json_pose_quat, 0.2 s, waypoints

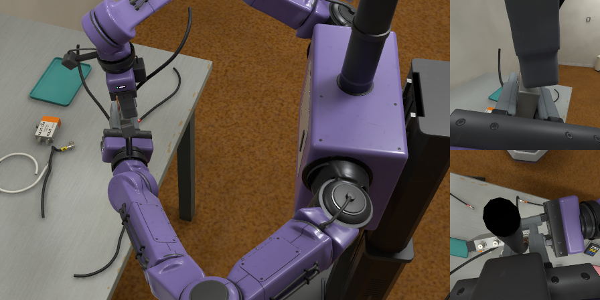R 480 30 1152, -8 -2 -100, -28 96 0, 16. L 505 4 1109, 31 -95 0, -92 -30 -26, 24. Camera 231 833 2049, 4 -63 -78, -99 -11 4
{"right": {"position": [0.480, 0.030, 1.152], "rotation": [0.042, 0.139, -0.989, 0.006], "gripper": 0.016}, "left": {"position": [0.505, 0.004, 1.109], "rotation": [0.336, 0.512, -0.486, 0.623], "gripper": 0.024}}

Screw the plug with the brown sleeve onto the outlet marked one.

{"right": {"position": [0.480, 0.030, 1.153], "rotation": [0.045, 0.023, -0.998, -0.029], "gripper": 0.000}, "left": {"position": [0.505, 0.004, 1.110], "rotation": [0.338, 0.513, -0.485, 0.623], "gripper": 0.000}}
